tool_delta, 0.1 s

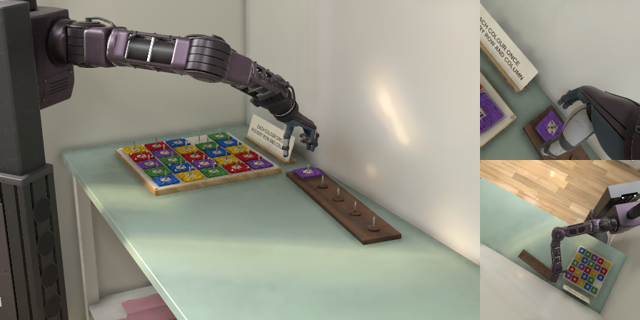R 142 639 1832, -1 100 0, 81 1 59, 69, tips 12 -2 104, 20 80 105, 5 80 105, -8 34 55, -18 33 50. Base. Camera 717, 0 34 94, 100 1 0

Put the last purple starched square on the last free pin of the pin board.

R476507505499500515499t500500500i500501500m500500500r500500500l501500499
